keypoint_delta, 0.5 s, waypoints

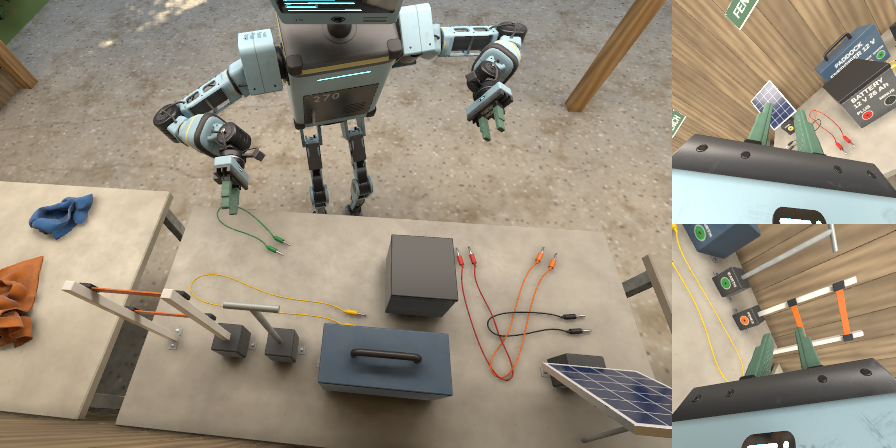R -293 729 481, 4 18 -98, -15 -97 -18, 31. L 390 644 647, -9 2 -100, -51 86 6, 31. Base. Camera 997, -2 86 50, 100 2 0

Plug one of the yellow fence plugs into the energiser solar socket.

R493487515525575553491601519 L510501521508582530535612510 B500500500
